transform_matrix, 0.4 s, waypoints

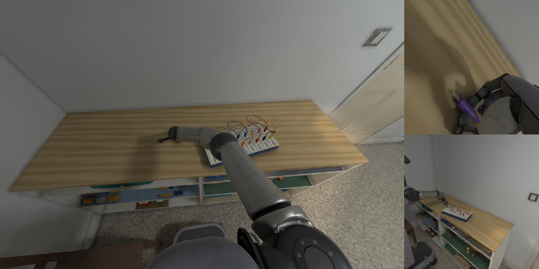R 631 67 -2, 0 0 -100, 100 -5 0, 5, tips 14 26 91, 15 50 92, 5 37 62, -8 34 55. Base. Head -8 52. Camera 126 -11 672, 61 -9 -79, -14 -99 0
matrix: 0.047 0.999 -0.001 0.631 0.999 -0.047 0.003 0.067 0.003 -0.001 -1.000 -0.002; gripper: 0.005; thumb: 0.014 0.026 0.091; index: 0.015 0.050 0.092; middle: 0.005 0.037 0.062; ring: -0.008 0.034 0.055
base: 0.000 0.000 0.000
head: -0.140 0.909

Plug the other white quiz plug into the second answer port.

matrix: 0.047 0.999 -0.002 0.630 0.999 -0.047 0.003 0.067 0.003 -0.002 -1.000 0.009; gripper: 0.000; thumb: 0.016 0.035 0.086; index: 0.017 0.040 0.086; middle: 0.005 0.037 0.060; ring: -0.008 0.034 0.053
